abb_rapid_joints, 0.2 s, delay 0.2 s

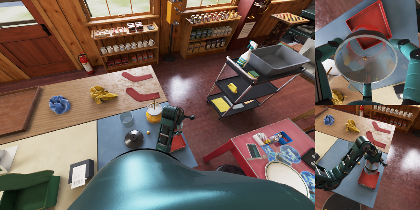R joints 32 8 125 -16 -95 -162, 371 -215 1047, 0 0 -100, -55 84 0, 104, tips 0 -62 152, 50 29 152, -52 30 152. Torso joints 825. Camera 99 -23 1710, 55 -18 -81, -31 -95 0
MoveAbsJ [31.7,7.8,124.9,-15.7,-95.4,-161.7], vmax, fine, tool0;
g_MoveTo 103.5;
Set_thumb [0.0,-62.3,152.3];
Set_index [50.3,29.1,152.2];
Set_middle [-51.8,29.9,152.5];
Set_torso [824.9];

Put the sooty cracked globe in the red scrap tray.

MoveAbsJ [33.5,-2.0,118.3,-16.2,-79.6,-157.4], vmax, fine, tool0;
g_MoveTo 89.1;
Set_thumb [0.0,-49.6,152.4];
Set_index [33.5,19.7,151.1];
Set_middle [-36.8,17.9,151.4];
